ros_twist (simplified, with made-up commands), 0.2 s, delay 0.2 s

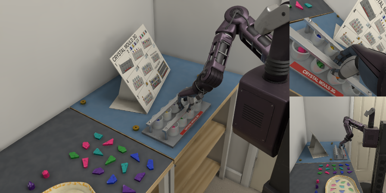R 367 40 69, 0 2 -100, 96 29 0, 13, tips 13 27 104, 20 52 105, 5 52 105, -9 36 47, -18 35 43. Base. Camera -277 675 759, 68 -46 -57, -59 -80 -6

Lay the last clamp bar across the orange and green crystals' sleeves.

twist: {linear: {x: 0.000, y: 0.000, z: 0.000}, angular: {x: 0.00, y: 0.00, z: 0.00}}
gripper: {position: 0.001}
thumb: {thumb_x: 0.000, thumb_y: 0.000, thumb_z: 0.000}
index: {index_x: 0.000, index_y: 0.000, index_z: 0.000}
middle: {middle_x: 0.000, middle_y: 0.000, middle_z: 0.000}
ring: {ring_x: 0.000, ring_y: 0.000, ring_z: 0.000}
little: {little_x: 0.000, little_y: 0.000, little_z: 0.000}
cmd_vel: {linear: {x: 0.000, y: 0.000}, angular: {z: 0.00}}
